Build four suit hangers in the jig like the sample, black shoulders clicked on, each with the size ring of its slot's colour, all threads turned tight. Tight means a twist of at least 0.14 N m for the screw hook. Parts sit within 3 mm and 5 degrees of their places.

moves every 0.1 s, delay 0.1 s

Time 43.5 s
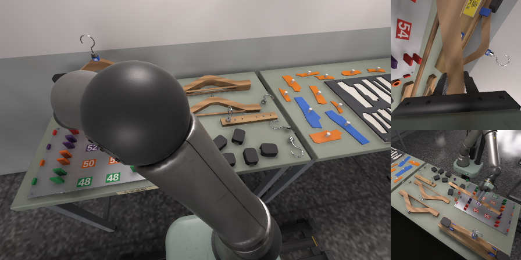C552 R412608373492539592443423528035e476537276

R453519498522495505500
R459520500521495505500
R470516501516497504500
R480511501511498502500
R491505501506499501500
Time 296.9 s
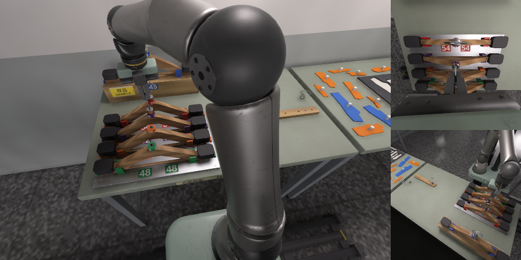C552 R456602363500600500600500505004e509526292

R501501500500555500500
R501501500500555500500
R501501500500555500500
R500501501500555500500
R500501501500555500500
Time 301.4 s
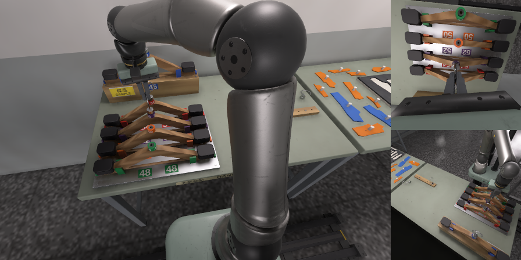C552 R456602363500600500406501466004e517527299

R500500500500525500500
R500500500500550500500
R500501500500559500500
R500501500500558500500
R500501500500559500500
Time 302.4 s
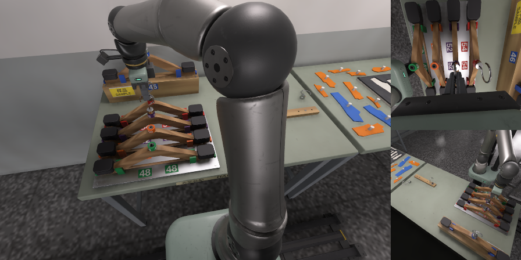C552 R456603363500600500501500600004e512526294

R499501500500559500500
R500501500500559500500
R500501500500558500500
R500501500500559500500
R500501500500559500500
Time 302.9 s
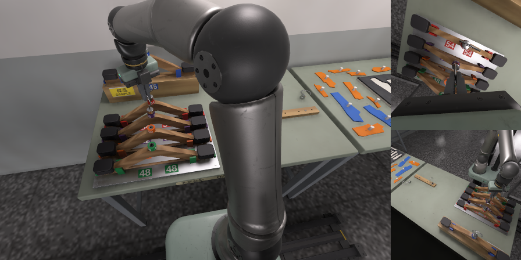C552 R456603363500600500590500543004e510526292

R500501500500559500500
R500501500500558500500
R500501500500559500500
R500501501500559500500
R500501501500559500500
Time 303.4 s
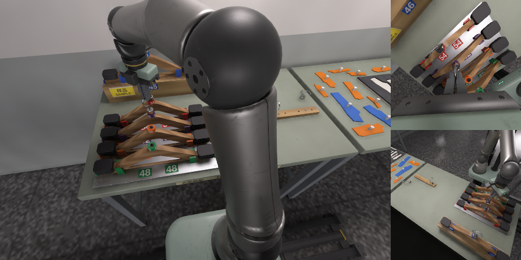C552 R456603363500600500578500438004e507526291

R500501500500559500500
R500501500500559500500
R500501500500559500500
R500501500500559500500
R500501500500559500500e492500494
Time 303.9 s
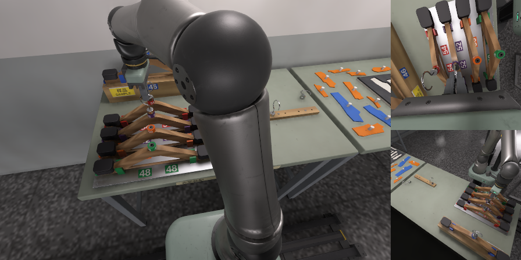C552 R456603363500600500479500402004e504526289

R500501500500555500522
R500501500500534500500
hold
R500500500500502500500
R500500500500496500536
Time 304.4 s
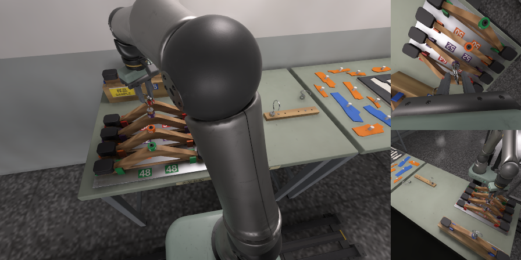C552 R456603363500600500432500426026e502526287

R500500500500475500500
R500499500500453500500
R500499500500443500500
R500500500500441500500
R500500500500441500500
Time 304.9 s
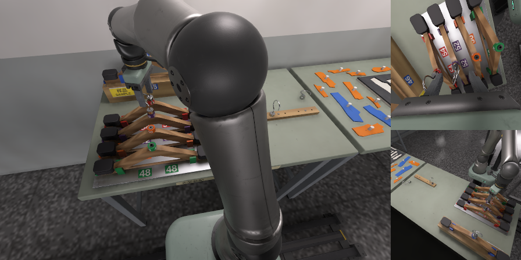C552 R456603363500600500507500400062e504526289

R500500501500441500500
R500500500500441501500
R500500500500442500500
R501500500500442500500
R500501500500441500500
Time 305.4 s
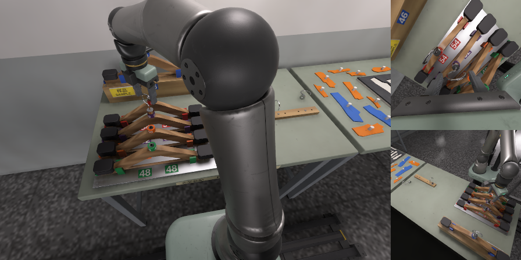C552 R456603363500600500592500462062e508526291

R500500500500441500500
R500500500500441500500
R500500500500441500500
R500500500500441500500
R500500500500442500500
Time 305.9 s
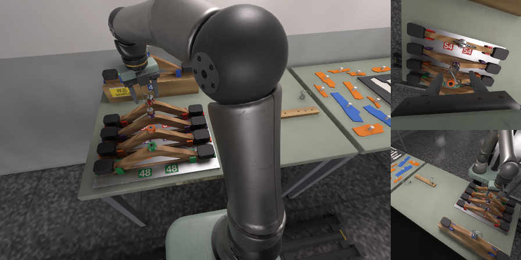C552 R456603363500600500574500567062e510526293

R500500500500442500500
R500500500500441500500
R500500500500441500500
R500500500500441500500
R500500500500441500500
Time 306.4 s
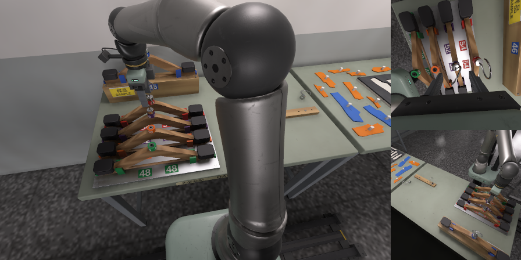C552 R456603363500600500473500596062e513526295

R500500500500441500500
R500500500500441500500
R500500500500441500500
R500500500500441500478
R500500500500442500500
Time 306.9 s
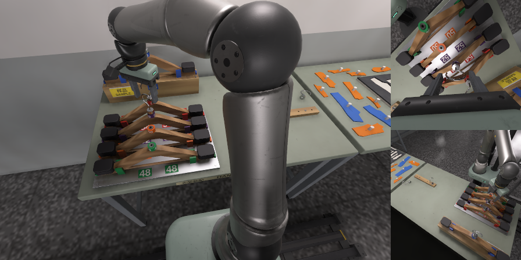C552 R456603363500600500402500518057e516527298

R500500500500446500460e503501502
R500501500500466500460
R500500500500488500500
R500500500
hold
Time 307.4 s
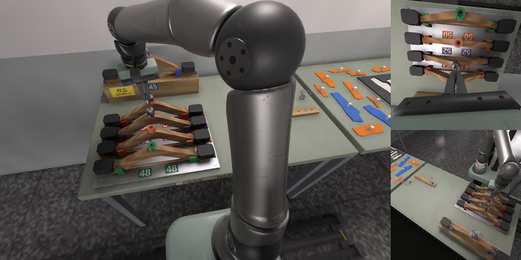C552 R456603363501600500406500466004e517527299

hold
R500500500500525500500
R500500500500549500500
R500500500500558500500
R500500500500559500500
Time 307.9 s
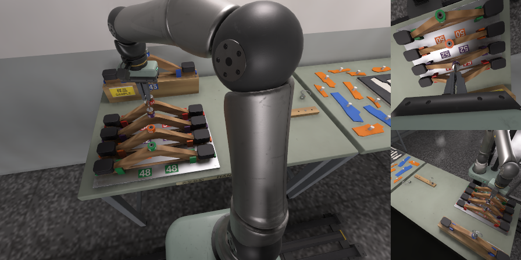C552 R456603363500600500403500524004e515527297

R500500500500559500500
R500500500500559500500
R500500500500559500500
R500500500500559500500
R500500500500559500500
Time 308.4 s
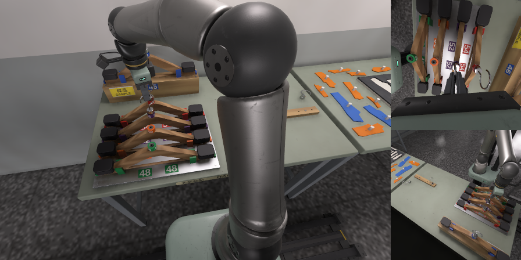C552 R456603363500600500479500598004e513526295

R500500500500559500500
R501500500500558500500
R501500500500558500500
R500500500500559500500
R500500500499559500500
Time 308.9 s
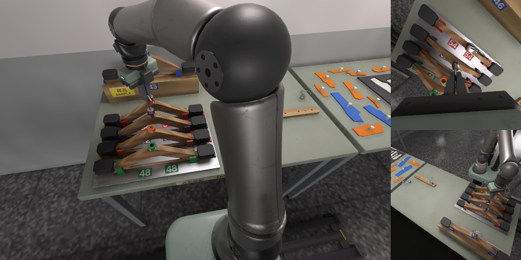C552 R456603363500600500578500562004e510526292

R500500500499559500500
R500500500500559500500
R500500500500559500500
R500500500500559500500
R500500500500559500500
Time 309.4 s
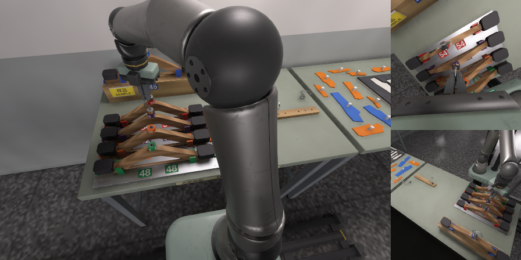C552 R456603363500600500590500457004e508526291

R500501500500559500500
R499501500500558500500
R499501500500558500500
R500501500500559500500
R500501500500559500500
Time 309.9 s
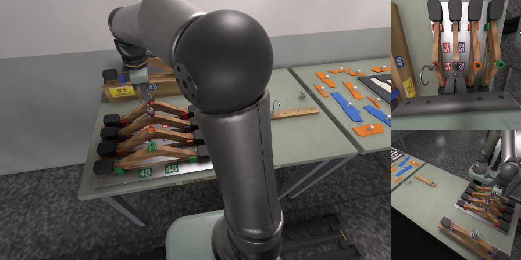C552 R456603363500600500501500400004e505526289

R500501500500559500500
R500501500500555500522
R500501500500534500500
R500500500500512500500
hold
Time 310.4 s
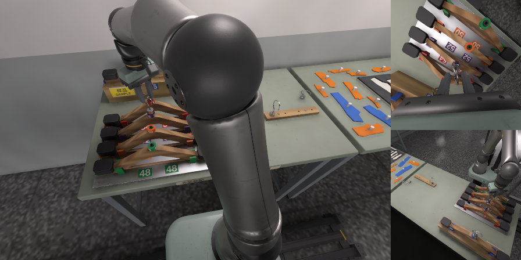C552 R456603363500600500432500426026e503526288

R500500500500496500536
R500500500500475500500
R500500500500453500500
R500500500500444500500
R500500500500442500500
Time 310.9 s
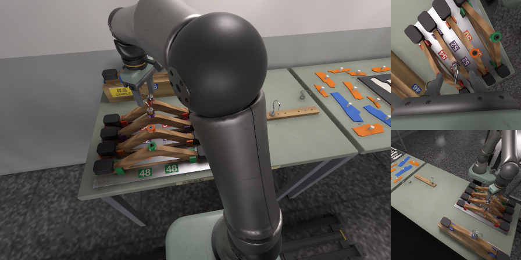C552 R456603363500600500484500401062e504526289

R500500500500441500500
R500500500500441501500
R500500500500442501500
R500500500500442500500
R500500500500442499500
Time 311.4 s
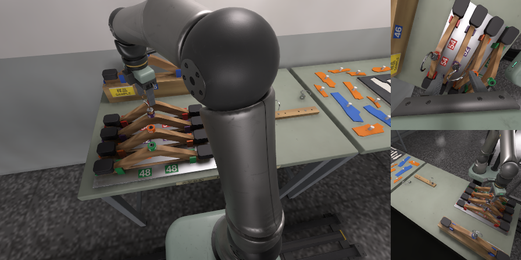C552 R456603363500600500581500442062e507526291

R500500500500442500478
R500500500500442500500
R500500500500446500460
R500500500500466500460
R500500500500488500500
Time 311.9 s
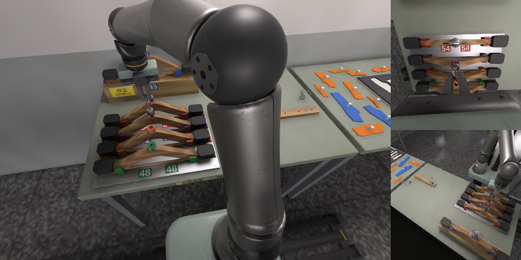C552 R456603363500600500595500532004e510526292

hold
hold
hold
R500500500500521500505
R500500500500542500500
R500500500500549500500e492500495
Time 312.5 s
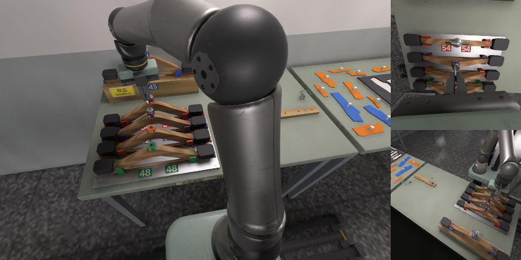C552 R456603363500600500599500512004e509526292

R500500500500549500500
R500500500500549500500
R500500500500549500500
R500500500500549500500
R500500500500549500500
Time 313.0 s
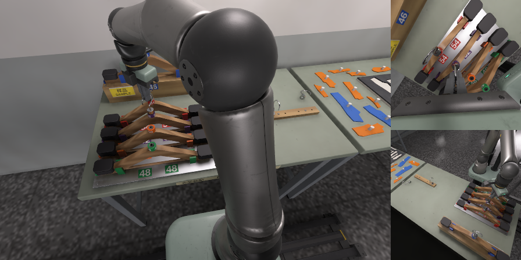C552 R456603363500600500569500428004e506526290

R500500500500542500500
R500500500500534501500
R501500500500531501500
R501500500500528500500
R501500500500518500500
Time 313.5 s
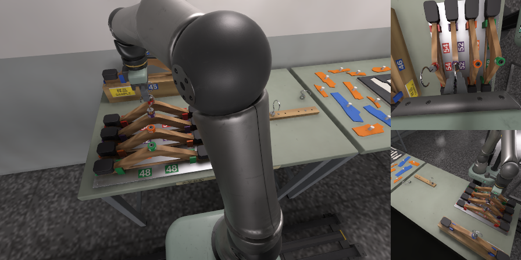C552 R456603363500600500506500400005e504526288

R500500501500507500505
hold
hold
hold
hold
R500500500500501500525
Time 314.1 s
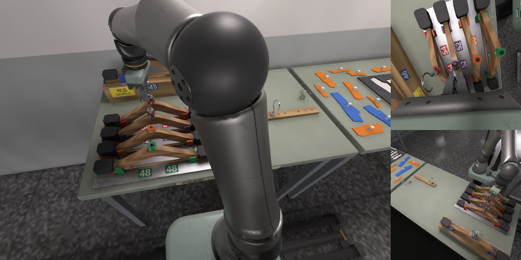C552 R456603363500600500497500400007e504526289

hold
hold
hold
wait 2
R501489500
R502478500500501500500
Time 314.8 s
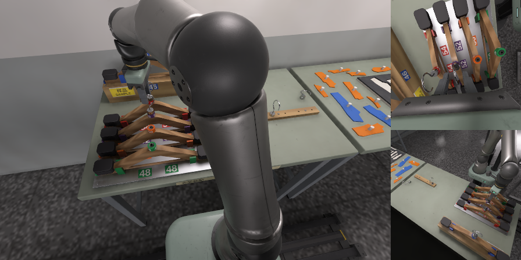C552 R456603363500600500496500400032e505526288

R508474503501504500500
R516476507501508500500
R529480512501514500500
R541487515501518500500
R551497516501520500500
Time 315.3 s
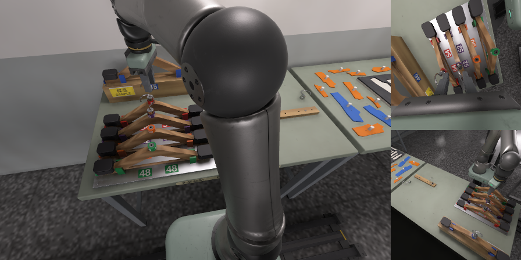C552 R466590367500600502480502402032e510524286

R558505516500521500500
R561508515499522500500
R561509515499521500500
R560510514499521500500
R560511514499520500500
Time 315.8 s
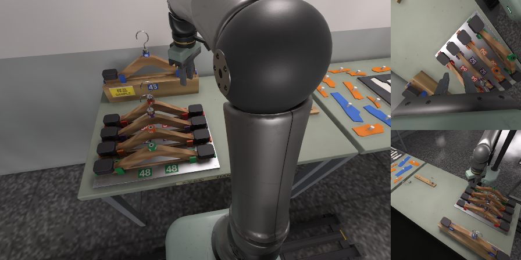C552 R498593375500600501443501418032e517523287

R560512514499519500500
R560513513500519499500
R559516511500518499500
R559517510500516500500
R559519510499515500500
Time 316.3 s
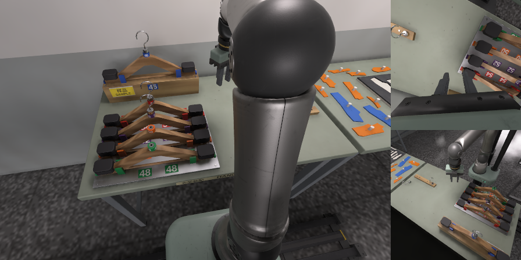C552 R531601382500600500418500443032e521525295

R558521509500514499500
R557524508500513499500
R557525507500512500500
R557526507501511500500
R556526506501511499500
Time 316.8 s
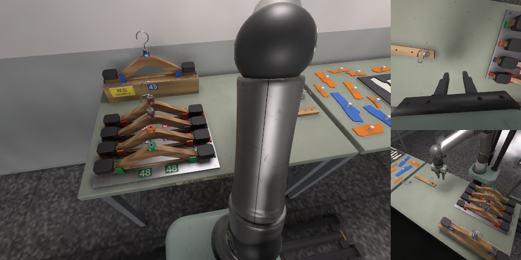C552 R562614386500600499406499466032e527531310

R554526506501510499500
R549524505500509500500
R538518503500507500500
R524512502501504500500
R511506501501502499500
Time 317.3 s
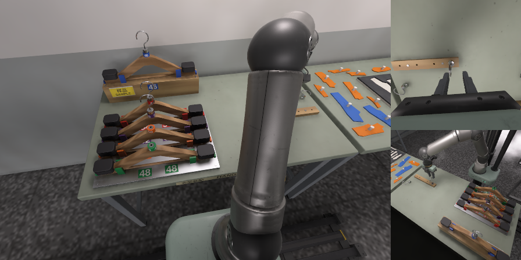C552 R588626389500600499402499482032e535540322

hold
hold
hold
R500508501
R500517501
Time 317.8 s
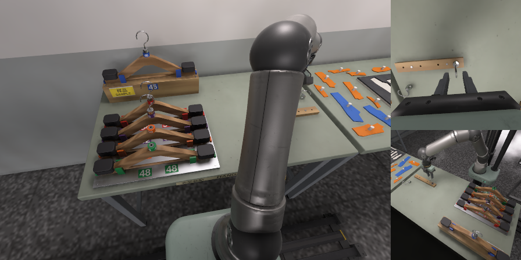C552 R589627389501600500402501483032e536540322

R500520500500499501500
R500517500
R500510500500500500500
hold
R500500500
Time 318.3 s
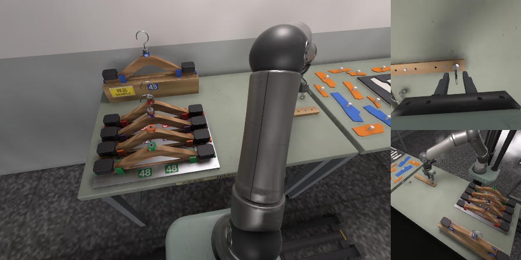C552 R589635389500600500402500482032e536542325

R500500500500500500468
hold
hold
hold
hold
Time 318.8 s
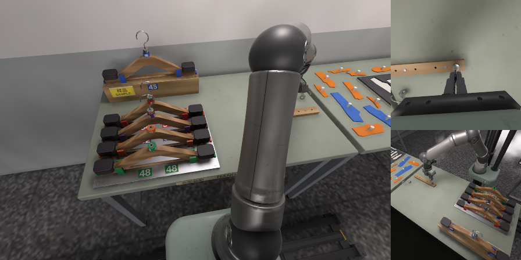C552 R589635389500600500402500482004e536542325

hold
R499490500500499500500
R497481500500497500500
R491476499500489500500
R483476498500481500500
R476477496500474500500
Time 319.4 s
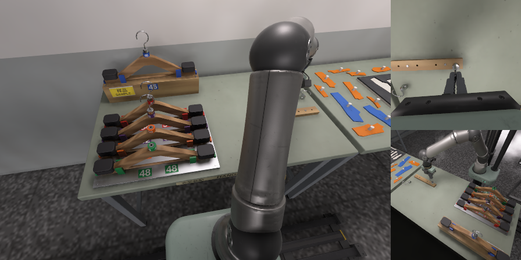C552 R586627389500600500404500471004e535538320

R473480495500468500500
R471482494500466500500
R470482494500466500500
R470482495500466500500
R470482495500466501500
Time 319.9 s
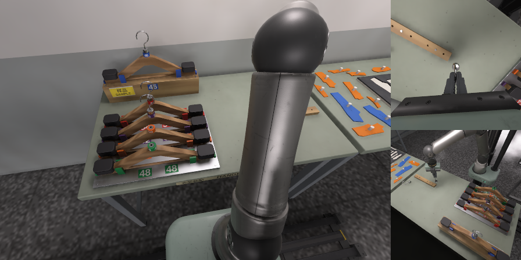C552 R571616386501600500439501421004e531530308

R470484494500467501500
R470484494500466500500
R469485494500466500500
R469486493500466500500
R469487493500466500500
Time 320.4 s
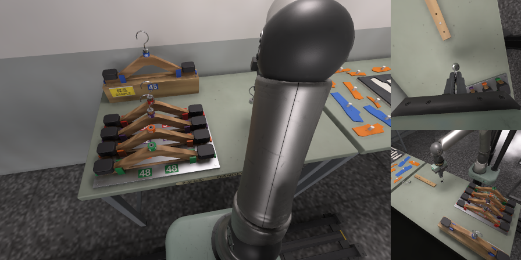C552 R554608383500600501499501400004e530525297

R468488493499467500500
R468490492499466500500
R468491491499466500500
R468491491500466500500
R467492492500466500500
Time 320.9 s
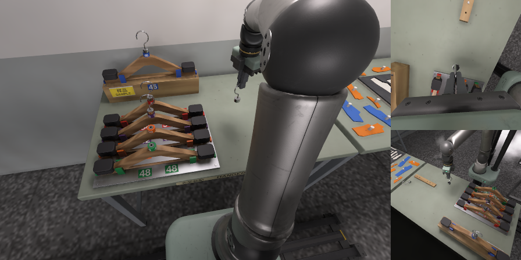C552 R537602378500600500560500420004e528523290

R467493491499467500500
R467493490499467501500
R467493490499466501500
R467494490499466500500
R467494490499466500500
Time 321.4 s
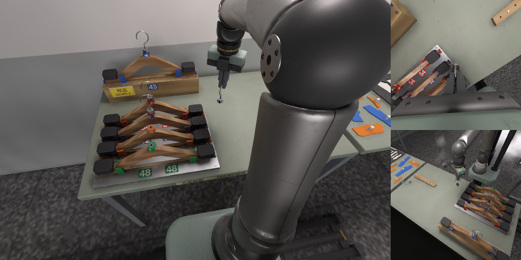C552 R519598373500600499596499472004e526521285

R468493489499466501500
R468494488500466501500
R468495488500467501500
R468494487500467501500
R468494487500466501500
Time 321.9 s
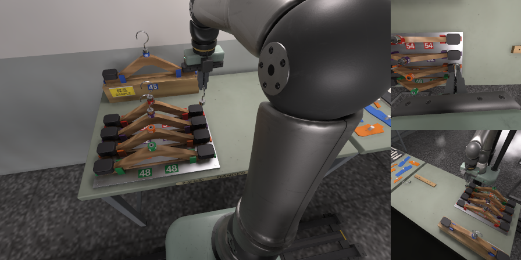C552 R501595367500600499594500535004e525521282

R469495486500466500500
R469495486499466500500
R469495485499466501500
R469495485500466501500
R469495484501466501500
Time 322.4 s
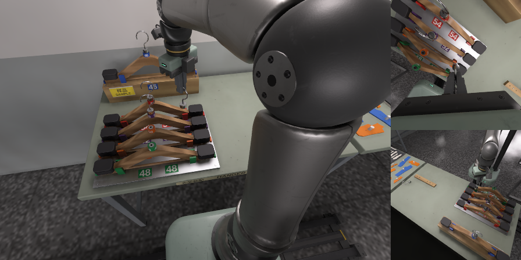C552 R484592359500600498553501585004e523520279

R470495483500466501500
R471495482500467501500
R471496482500467501500
R472496482501467501500
R474497484501469500500
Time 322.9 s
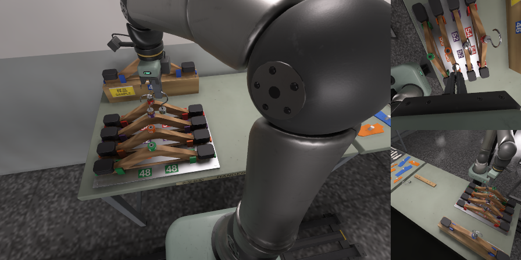C552 R467589349500600499491501600004e521520278

R479497487501476500500
R484498490500483500500
R492499495500491501500
R498500499
hold
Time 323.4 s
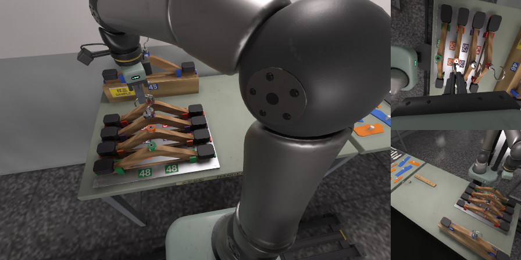C552 R459588344499600500458500591004e520520278

hold
R500510501
R499520501
R499525501
R500524500
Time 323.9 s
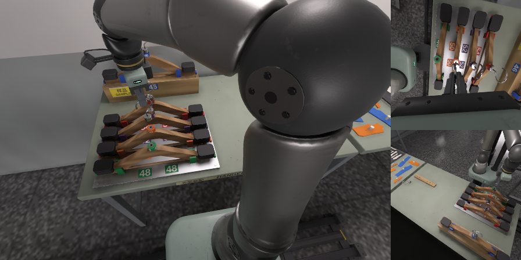C552 R459594344499600500458500591004e519521279

R500519500
R500513500
R500506500
hold
hold
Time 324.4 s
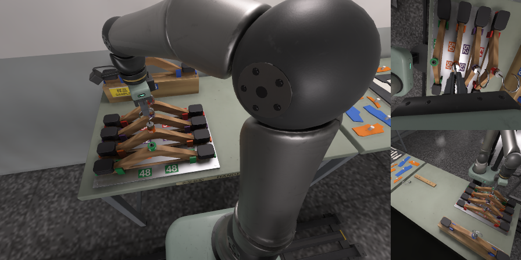C552 R459602344499600500458499591004e519521280

R500498500500492500500
R500496500501485500500
R500496500501485500500
R500497500500492500500
R500498500499517500500
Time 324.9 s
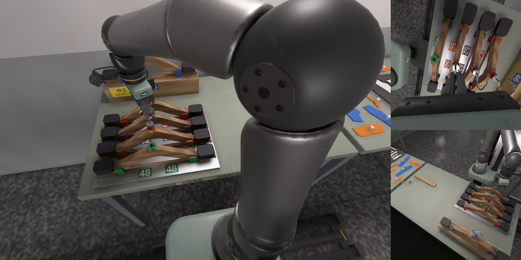C552 R459601344499600501444499583004e519521280

R500500500499540500500
R500503500500531500500
R500505500500512500500
R500504500
hold
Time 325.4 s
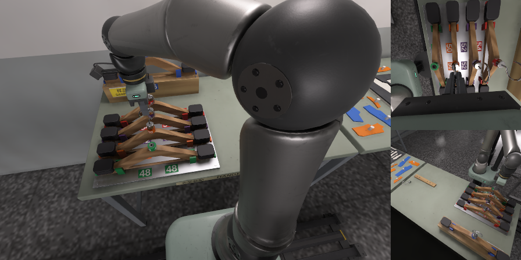C552 R459602344499600500480500598004e519521280

hold
R500502500500524501500
R500502500500548501500
R500502500499556500500
R500502500499557500500
R500502500499558501500
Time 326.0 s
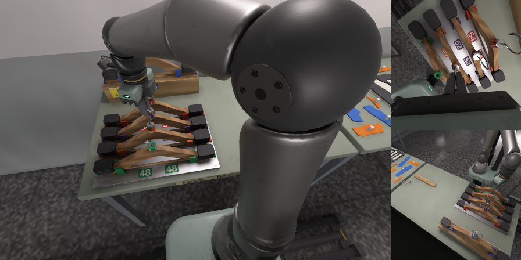C552 R459602344499600500546500589004e518521279

R500502500499558501500
R500502500499557500500
R499502500499557500500
R499502499499558500500
R499502500499558500500
